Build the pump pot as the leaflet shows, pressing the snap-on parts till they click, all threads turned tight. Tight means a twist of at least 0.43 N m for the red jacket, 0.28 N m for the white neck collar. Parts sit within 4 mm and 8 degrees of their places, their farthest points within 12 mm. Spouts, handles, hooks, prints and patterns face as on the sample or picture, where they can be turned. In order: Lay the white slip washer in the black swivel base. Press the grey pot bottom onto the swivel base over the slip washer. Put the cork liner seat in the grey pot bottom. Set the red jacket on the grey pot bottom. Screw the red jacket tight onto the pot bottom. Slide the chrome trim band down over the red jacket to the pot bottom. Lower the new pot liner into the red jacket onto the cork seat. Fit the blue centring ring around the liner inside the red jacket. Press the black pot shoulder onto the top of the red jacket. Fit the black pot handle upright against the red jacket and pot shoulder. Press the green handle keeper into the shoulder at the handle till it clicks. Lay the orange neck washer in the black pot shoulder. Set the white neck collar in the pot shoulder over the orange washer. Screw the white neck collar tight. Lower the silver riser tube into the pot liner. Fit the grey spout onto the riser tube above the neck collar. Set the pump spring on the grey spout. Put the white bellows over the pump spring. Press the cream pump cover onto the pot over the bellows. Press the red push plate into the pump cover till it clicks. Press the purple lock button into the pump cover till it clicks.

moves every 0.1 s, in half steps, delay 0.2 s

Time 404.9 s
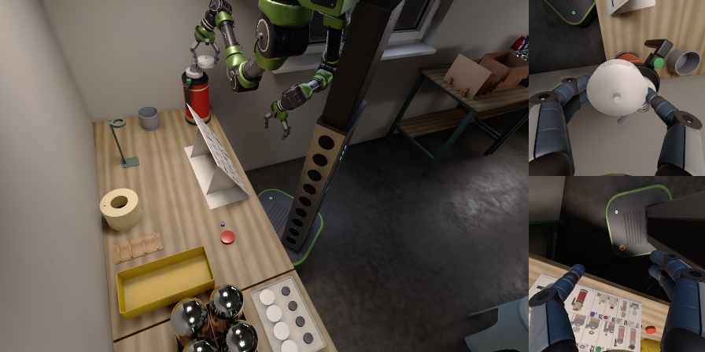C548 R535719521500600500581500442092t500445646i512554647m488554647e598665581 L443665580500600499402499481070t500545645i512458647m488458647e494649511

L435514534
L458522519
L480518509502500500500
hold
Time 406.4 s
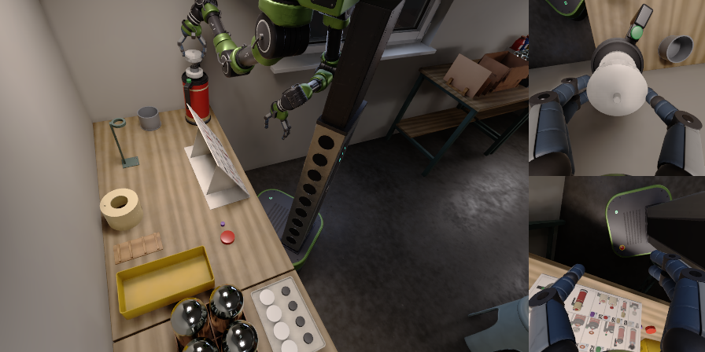C548 R535719521500600500581500442092t500445646i512554647m488554647e598665582 L428666588500600500402500481070t500545645i512458647m488458647e484637519

L501514496
L501512496
L500512498
L500512498
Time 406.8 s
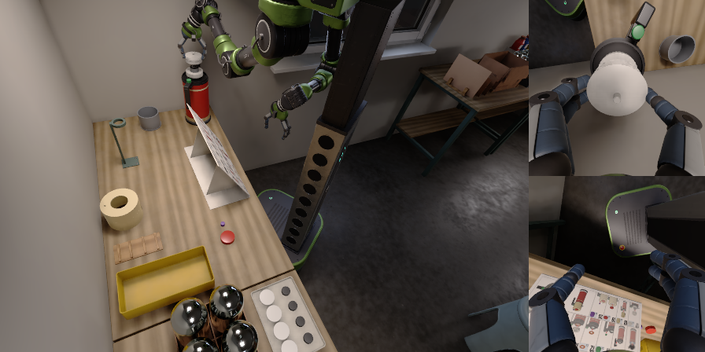C548 R535719521500600500581500442092t500445646i512554647m488554647e598665582 L429668588500600499402500481070t500545645i512458647m488458647e485638518

L500514498
L503514496
L503514496
L503514496
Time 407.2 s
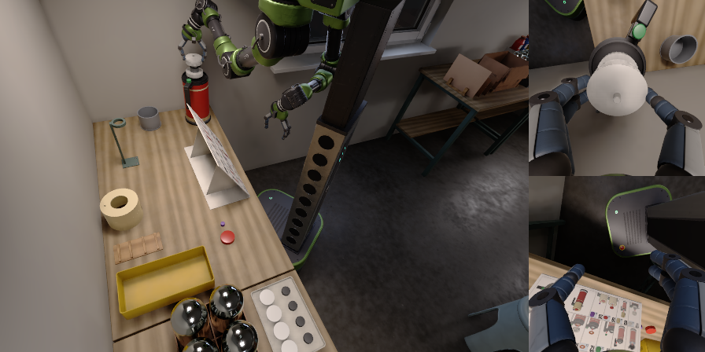C548 R535719521500600500581500442092t500445646i512554647m488554647e598665582 L428671588500600500402500481070t500545645i512458647m488458647e485638518

L501514496
L501514496
L501512496
L501512496
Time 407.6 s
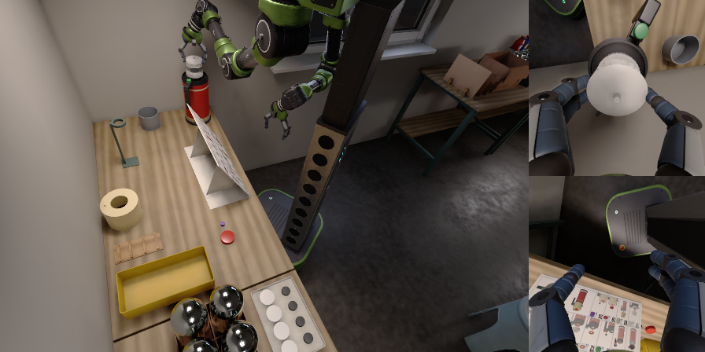C548 R535719521500600500581500442092t500445646i512554647m488554647e598665582 L429673588500600500402500481070t500545645i512458647m488458647e485639517

hold
hold
L500498498
hold
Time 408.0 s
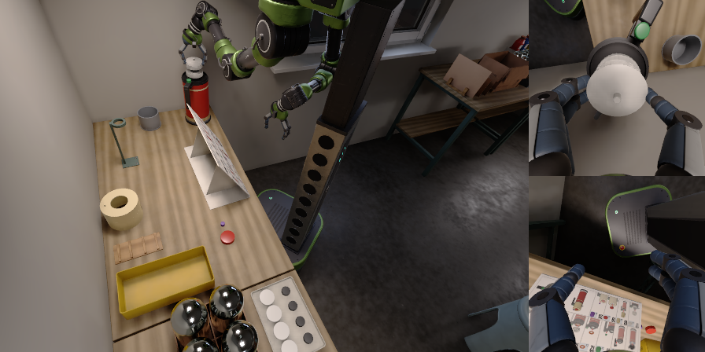C548 R535719521500600500581500442092t500445646i512554647m488554647e598665582 L429675588500600500402500481070t500545645i512458647m488458647e485640517

hold
hold
hold
hold
hold
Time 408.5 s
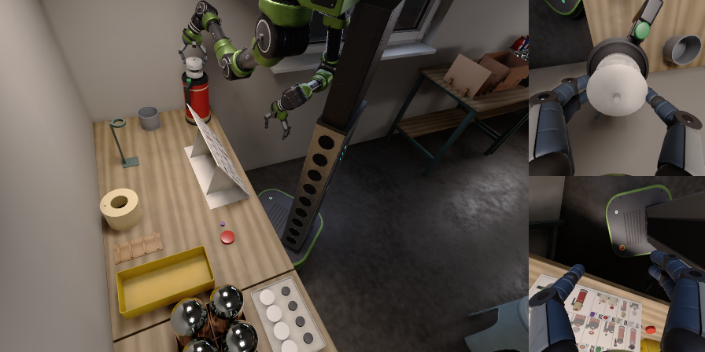C548 R535719521500600500581500442092t500445646i512554647m488554647e598665582 L429675588500600500402500481070t500545645i512458647m488458647e485639517

L500498498t500493500i500505500m500507499
L500496498t500498500i500502500m500502500
Lt500501500i500499500m500499500
L501492496t500502500i500498500m500498500
L503480496t500503500i500496500m500497500
L503462496t500504500i500495500m500496500
L500448498t500505500i500494500m500494500
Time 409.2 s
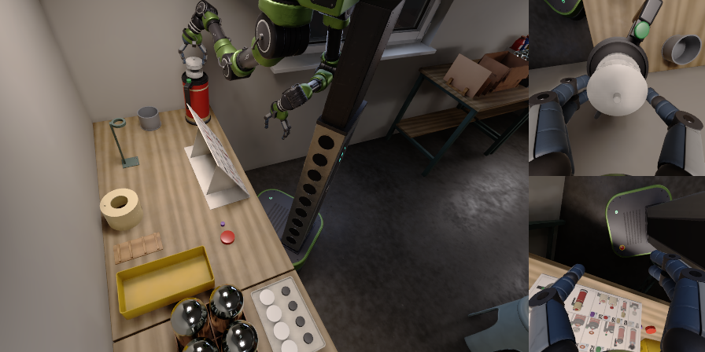C548 R535719521500600500581500442092t500445646i512554647m488554647e598665582 L429675588500600499402500481074t500547645i512456647m488456647e485639517

L501444496t500503500i500496500
L501448496
L501454496
L501470496
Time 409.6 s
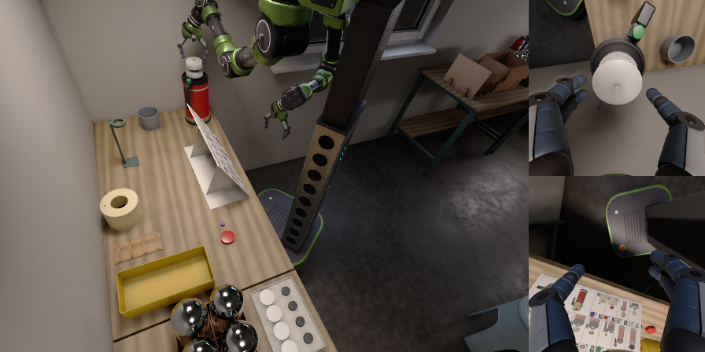C548 R535719521500600500581500442092t500445646i512554647m488554647e598665582 L429668588500600500402500481083t500551645i512451647m488451647e485638518

hold
hold
hold
hold
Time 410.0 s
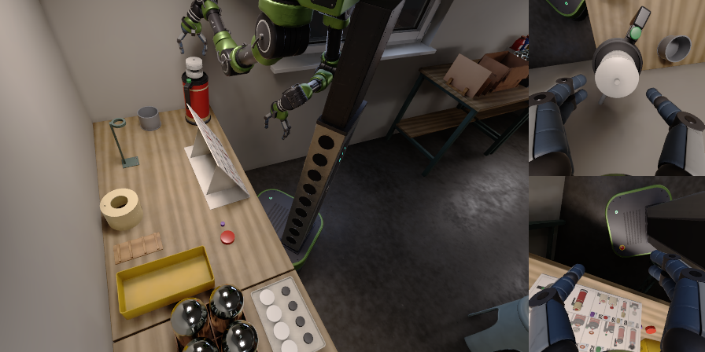C548 R535719521500600500581500442092t500445646i512554647m488554647e598665582 L429662588500600500402500481084t500551645i512450647m488450647e484636520

L481500479510482500500t500504500i500496500m500496500
L461504457520462499500t500512500i500487500m500488500
L438506433530442501500t500520500i500479500m500480500
L427508418535432500500t500525497i500474497m500476497
L420508411538426501500t500524494i500477493m500476493
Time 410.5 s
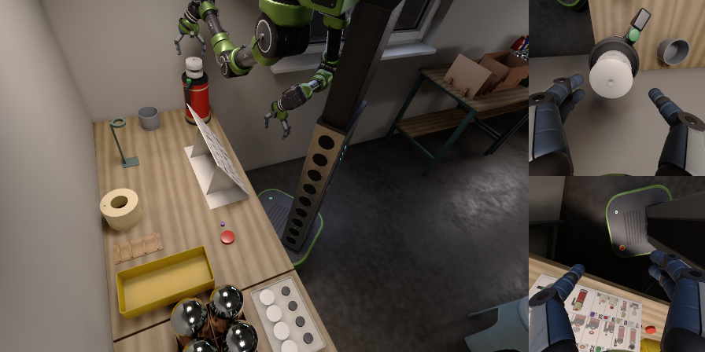C548 R535719521500600500581500442092t500445646i512554647m488554647e598665582 L425663585499600506405501469097t500558645i512443647m488443647e483637518

L421508407540424501500i500485494
L423510406540422501500
L425510404540422501500
L427510402540424501500
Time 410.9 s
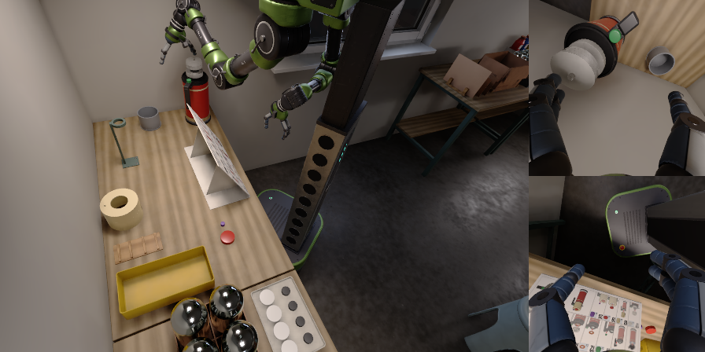C548 R535719521500600500581500442092t500445646i512554647m488554647e598665582 L412664571492596526425512435126t500584640i512418642m488418642e478644508

L429510403540424503500
L430510401540424503500
L432510401542424503500
L434508399542424503500
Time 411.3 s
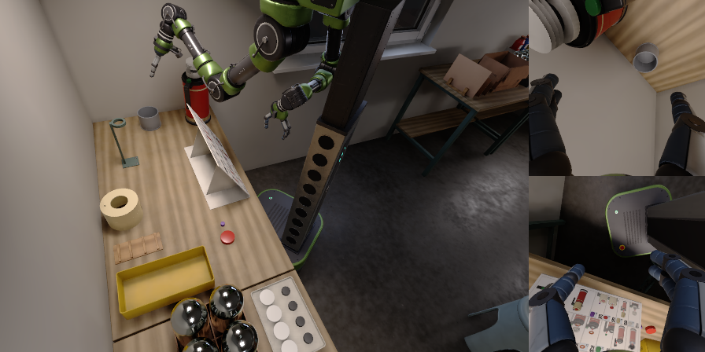C548 R535719521500600500581500442092t500445646i512554647m488554647e598665582 L399666556477588541459530414126t500585640i512416641m488416641e475651496

L436508400542422505500
L438508400542422505500
L440508400542424503500
L440506400544424503500
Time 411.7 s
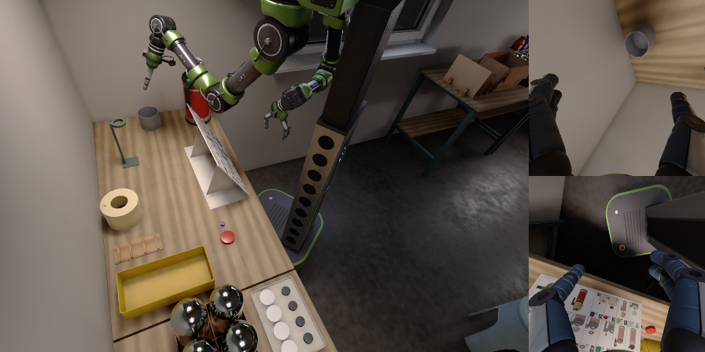C548 R535719521500600500581500442092t500445646i512554647m488554647e598665582 L389667542458578546492548413126t500585640i512416641m488416640e475656486

L442506399544424505500
L444506399544424505500
L447506398544424505500
L449506398544424505500
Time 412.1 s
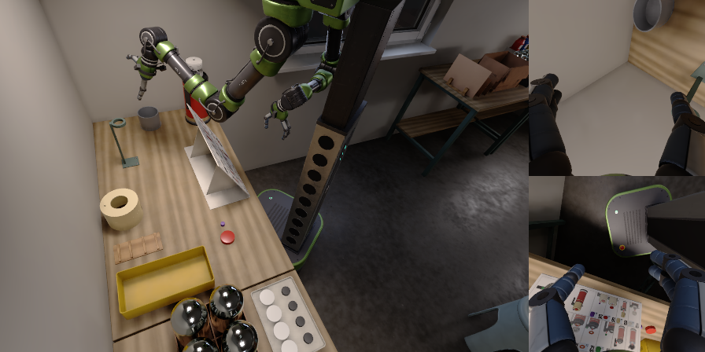C548 R535719521500600500581500442092t500445646i512554647m488554647e598665582 L377669524435564540529570435126t500585640i512416641m488416640e475659477

L450506398544424503500
L452504399544424503500
L453504397544424503500
L457506397544426503500
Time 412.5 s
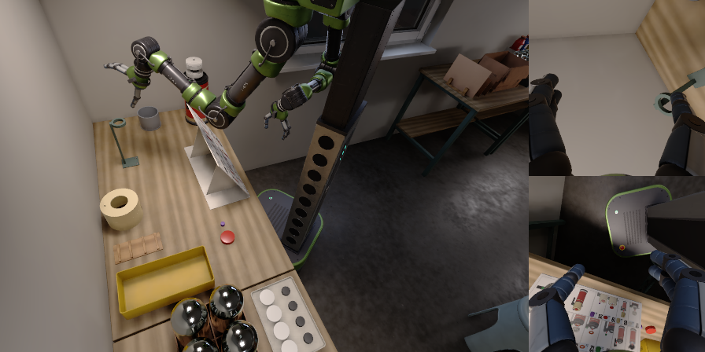C548 R535719521500600500581500442092t500445646i512554647m488554647e598665582 L368669507419554523548583472126t500585640i512416641m488416640e476662471

L459506396546426506500
L465506397546426504500
L469508397546424504500
L477512399546424502500
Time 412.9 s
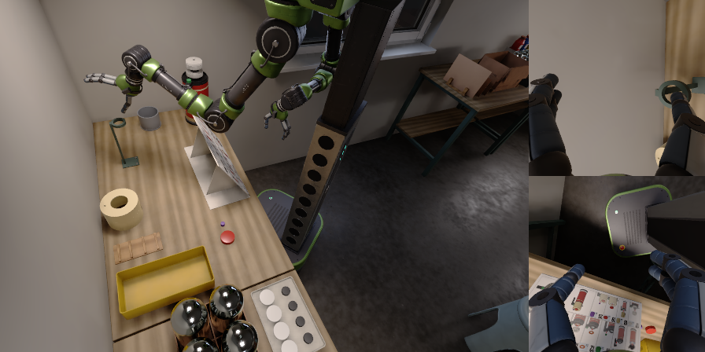C548 R535719521500600500581500442092t500445646i512554647m488554647e598665582 L360670490413550500549586515126t500585640i512416641m488416640e476662466

L483520400545426500500
L495528400545426498500
L505536399545426496500
L515546401546426494500
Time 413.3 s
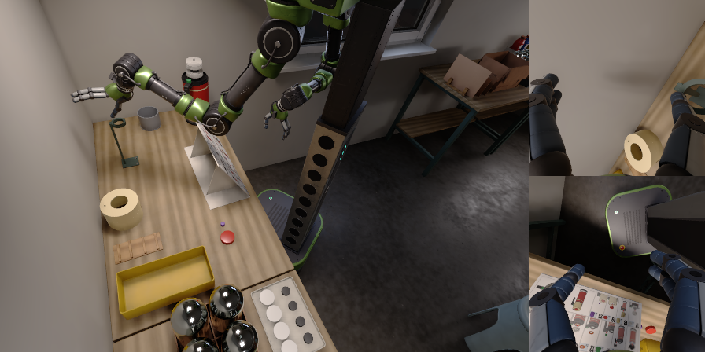C548 R535719521500600500581500442092t500445646i512554647m488554647e598665582 L356673474417552479536579550126t500585640i512416641m488416640e474662462

L521554400546426492500
L525562401547428488500
L527568401549428486500
L533572402549430486500
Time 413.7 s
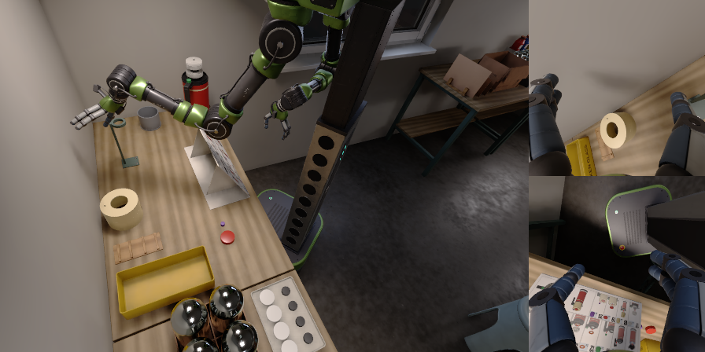C548 R535719521500600500581500442092t500445646i512554647m488554647e598665582 L358681455434564460507558581126t500585640i512416641m488416640e475663457

L539572405549428486500
L546574408549428486500
L551574413547428486500
L555574416547428486500
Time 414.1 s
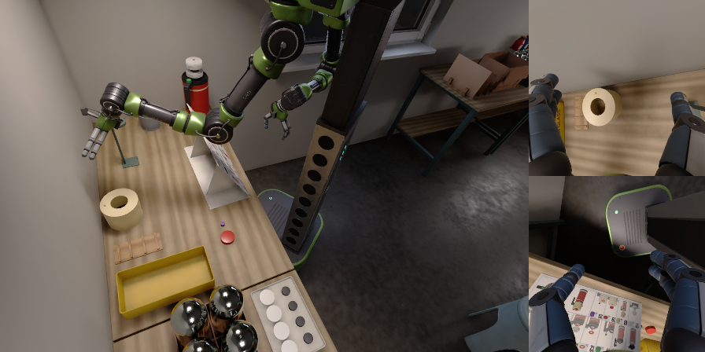C548 R535719521500600500581500442092t500445646i512554647m488554647e598665582 L363694439457580458475534591126t500585640i512416641m488416640e475663451

L558574421547428486500
L558576423547428486500
L555576426547430486500
L548574433545432485500
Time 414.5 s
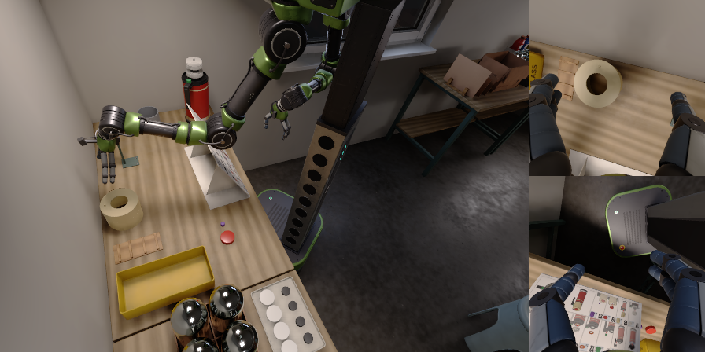C548 R535719521500600500581500442092t500445646i512554647m488554647e598665582 L373707426480593469441513580126t500585640i512416641m488416640e478664446

L539570440543436487500
L526558454537446488500
L516546468528458491500
L507526481517474495500
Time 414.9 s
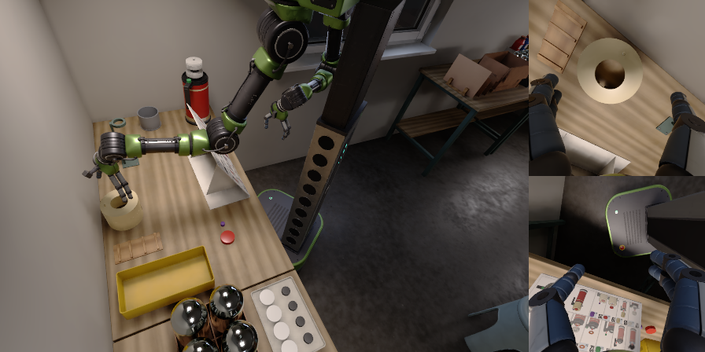C548 R535719520500600500581500442092t500445646i512554647m488554647e598665581 L380719415496599490416502554126t500585640i512416641m488416640e479664440

L505512493
hold
hold
hold
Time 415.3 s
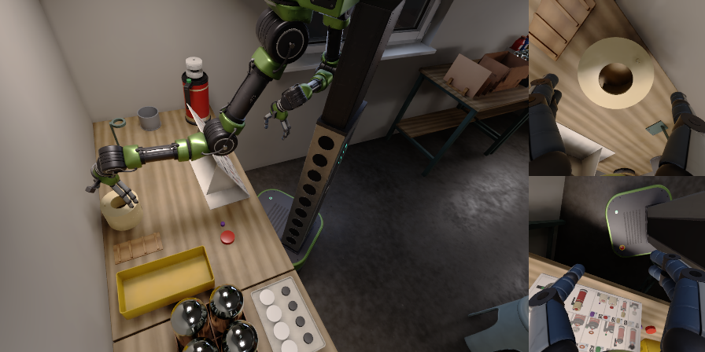C548 R535719520500600500581500442092t500445646i512554647m488554647e598665581 L381724412500600500409500541126t500585640i512416641m488416640e478663437

L502498500
hold
L502510500
L502528500
L502544500500498500500
L502552500
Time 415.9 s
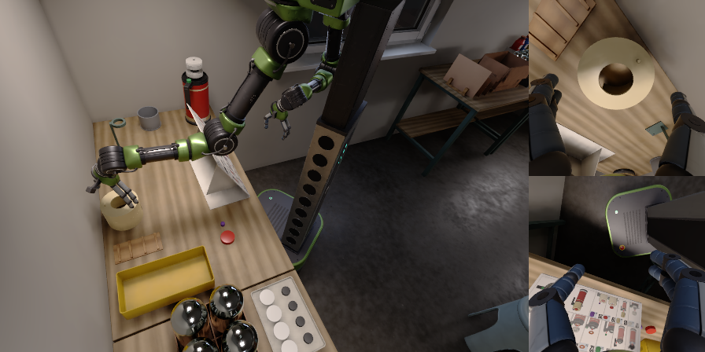C548 R535719520500600500581500442092t500445646i512554647m488554647e598665581 L381725412500600500409500541126t500585640i512416641m488416640e478663437

L502548500
L502542500
L504530501
hold
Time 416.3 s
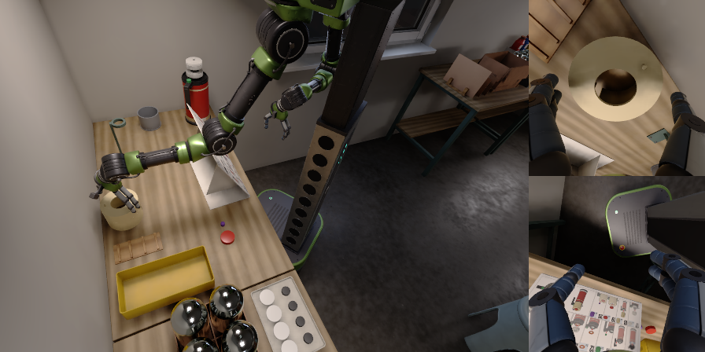C548 R535719520500600500581500442092t500445646i512554647m488554647e598665581 L381733412500600500408500540126t500585640i512416641m488416640e477662436

L504506501
hold
hold
hold
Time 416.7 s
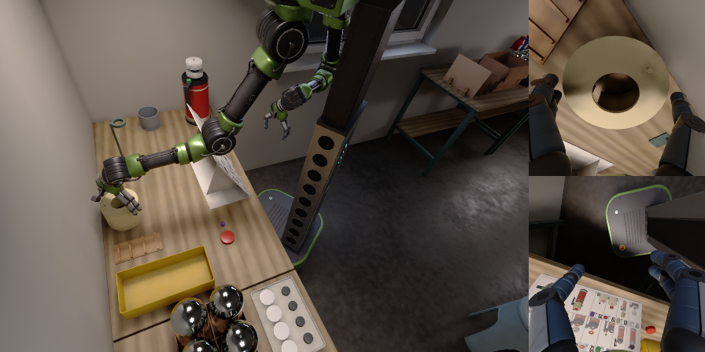C548 R535719520500600500581500442092t500445646i512554647m488554647e598665581 L382737412500600500408500540126t500585640i512416641m488416640e476662436

hold
hold
hold
L502496502
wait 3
Lt500495503i500505503m500503502
Lt500494504i500506504m500504503
Lm500504503
Lt500494503i500506503m500505503
Lt500493502i500507502m500506503
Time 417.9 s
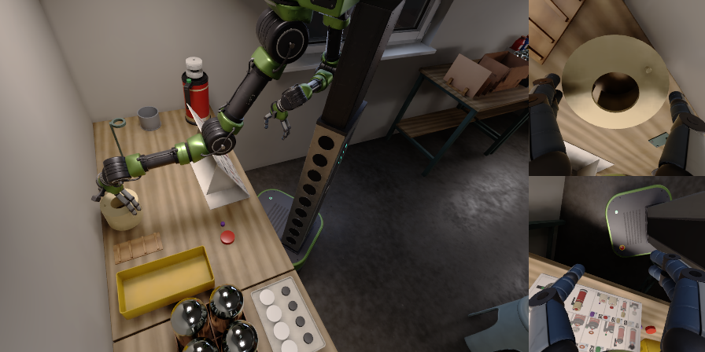C548 R535719520500600500581500442092t500445646i512554647m488554647e598665581 L381737412500600500408500540126t500582642i512419643m488418642e476662436

Lt500493502i500507502m500506503
Lt500501500i500499500m500505503
Lt500497501i500499500m500501501
Lt500476506i500513505m500514505
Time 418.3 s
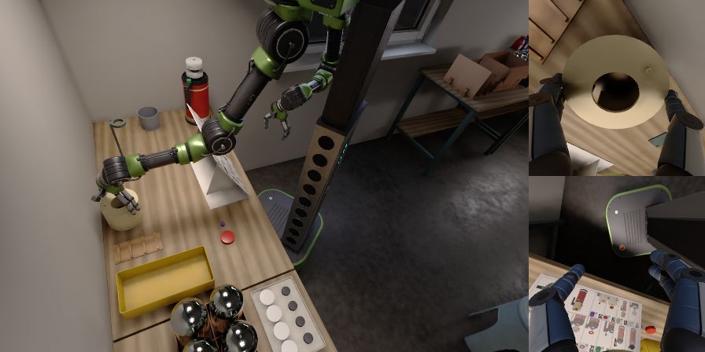C548 R535719520500600500581500442092t500445646i512554647m488554647e598665581 L382737412500600500408500540126t500576644i512424645m488423645e476662436

Lt500455506i500530507m500529507
L504498501t500443501i500542507m500543507
L504488501t500446501i500543507m500544507
L504480501i500544507m500545507
L502478500
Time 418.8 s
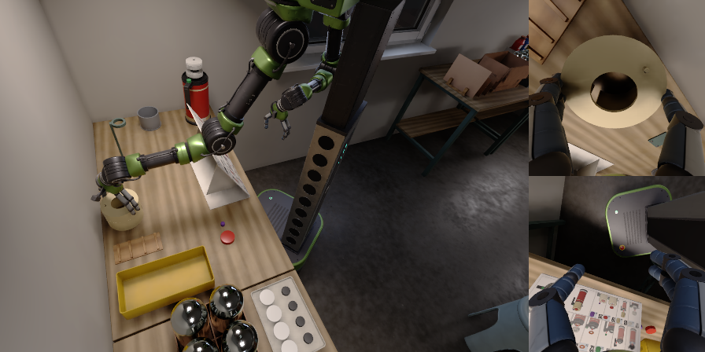C548 R535719521500600500581500442092t500445646i512554647m488554647e598665581 L381736412500600500408500540126t500570646i512424645m488423645e476662436

L502482500
hold
hold
hold
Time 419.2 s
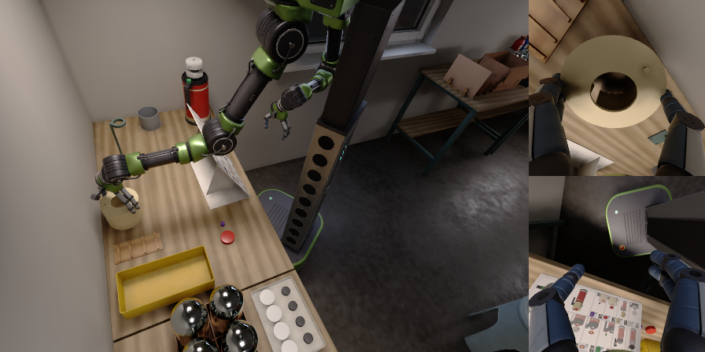C548 R535719520500600500581500442092t500445646i512554647m488554647e598665581 L382734413500600500408500540126t500570646i512424645m488423645e477662436

hold
R502496500 L502492500
R502486500e500486500 L502482500e500486500
R502470500e500470500 L502468500e500470500
R504454501e500454500 L502450500e500454500
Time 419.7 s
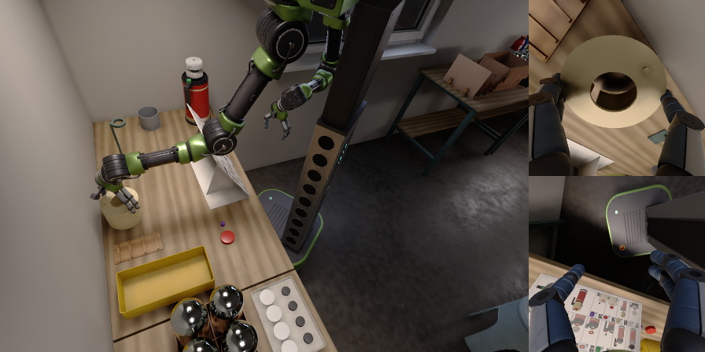C548 R535719520500600500581500442092t500445646i512554647m488554647e598665581 L382734412500600500408500540126t500570646i512424645m488423645e477662436

R504440501e500448500 L502436500e502448500
R504434501e500446500 L502430500e502446500
R502438500e500446498 L504434501e502446500
R502442500e500446498 L504440501t500449501i500545507m500546507e500446500
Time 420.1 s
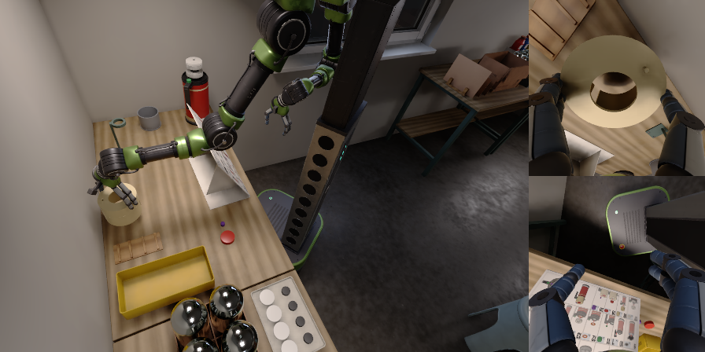C548 R535711520500600500581500442092t500445646i512554647m488554647e598659582 L382726412500600500408500540126t500570646i512424645m488423645e477657436

R502446500e500446498 L504444501e500446500
R502448500e500446500 L502444500e500446500
R502446500e500446500 L502442500e500446500
R504446501e500446500 L502442500e500446500
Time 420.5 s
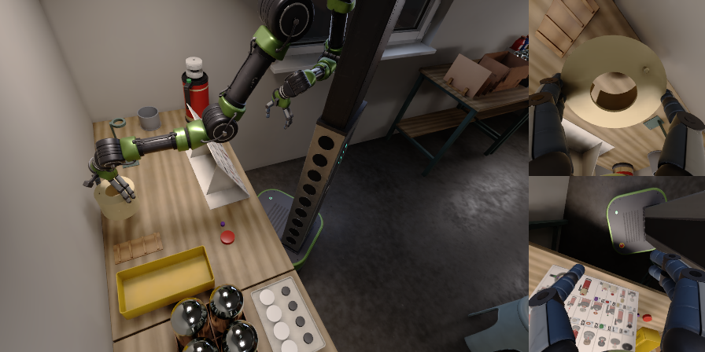C548 R535701520500600500581500442092t500445646i512554647m488554647e598650581 L382716412500600500408500540126t500570645i512424645m488424645e478648436

R504446501e500446500 L502442500e500446500
R504446501e500446500 L502444500e500446500
R502452500e502446500 L502450502e498446500
R502464500e502450500 L502462502e498450500
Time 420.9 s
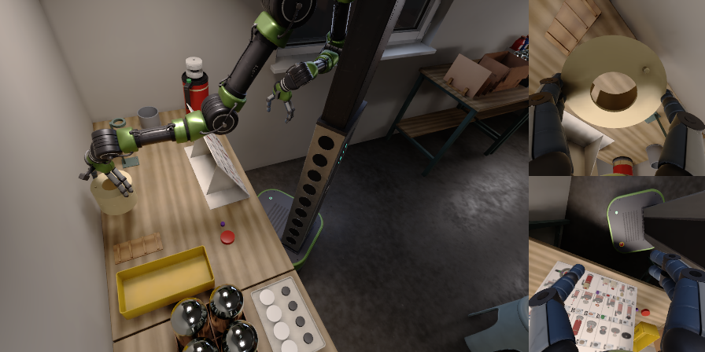C548 R535692520500600500581500442092t500445646i512554647m488554647e598641581 L382707412500600500408500540126t500570645i512424645m488424645e478639436

hold
L504490501
R504498503
hold
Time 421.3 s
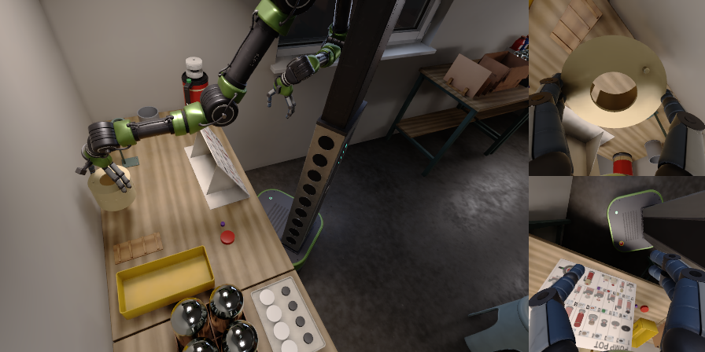C548 R535687520500600500581500442092t500445646i512554647m488554647e598633581 L382702413500600500408500540126t500570645i512424645m488424645e477631436

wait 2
L504486523500518502500
L504476547498538502500
L502466571498560500500
L498458585498572500500
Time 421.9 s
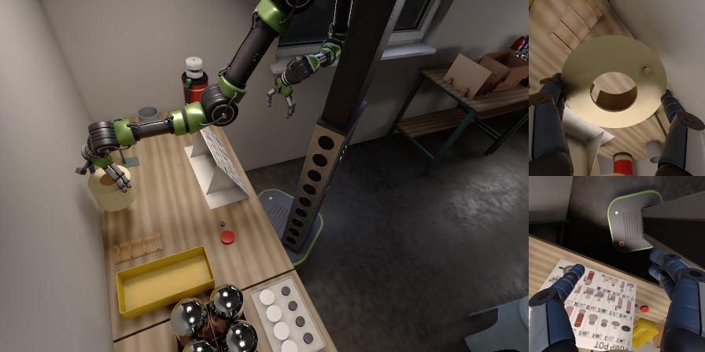C548 R535687521500600500581500442092t500445646i512554647m488554647e598633582 L382702413500600500409500541126t500570645i512424645m488424645e477631436

L491452588498578500500
L483446586498580500500
L478442583498580498500
L476440583498580498500
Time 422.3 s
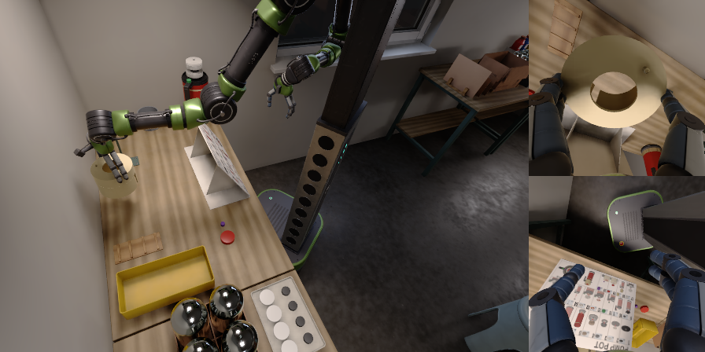C548 R535687521500600500581500442092t500445646i512554647m488554647e598633582 L381697424500600499426501567126t500570645i512424645m488424645e476630439

L472438580498580498500
L472438580498582498500
L472436580498582500500
L472436580498580500500t500449501i500546507
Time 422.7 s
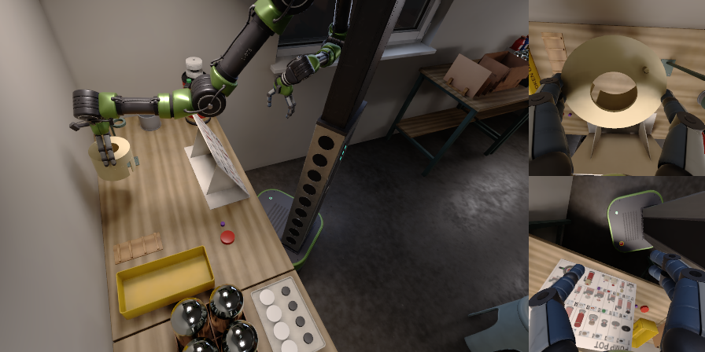C548 R535687521500600500581500442092t500445646i512554647m488554647e598633582 L377687439499600497469503595126t500570645i512424645m488424645e467626442

L474436581496580499500
L474438583496580499500
L475444587496580501500
L474450591496580501500
